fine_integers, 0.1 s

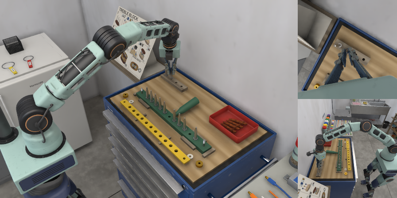R 727 106 84, 19 19 -96, 70 -71 0, 11. Base. Camera -55 -866 905, 43 65 -63, 81 -58 -6
72656,10561,8391,-27910,-11423,-3733,1061,0,0,0

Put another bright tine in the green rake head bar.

72202,10323,11500,-27912,-11426,-3728,0,-3,15,0
